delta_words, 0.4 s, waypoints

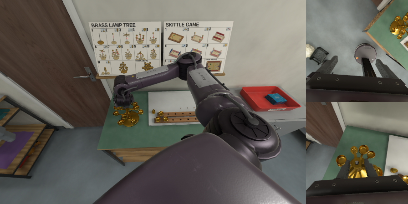R -189 527 440, -24 79 57, 92 0 39, 41. L -406 250 59, 0 100 0, 78 0 62, 110. Base. Head -39 50. Camera 753, 0 77 64, 100 0 0

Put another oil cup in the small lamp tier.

R right 1 up 6 near 2 open 11 L right 0 tipaway 0 B500500500
